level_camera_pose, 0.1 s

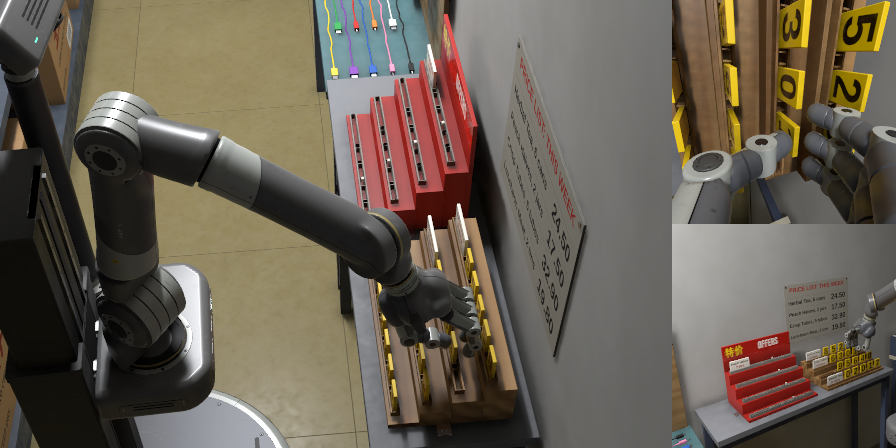R 151 1332 973, 43 90 4, 90 -43 7, 12, tips 0 -4 172, 30 30 178, 0 31 178, -30 30 178. Camera 1448, -2 73 68, 100 2 0
R538833493543590504590457507012t500500500i500500500m500500500r500500500

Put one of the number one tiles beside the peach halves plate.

R538836493543590504590457507012t500499500
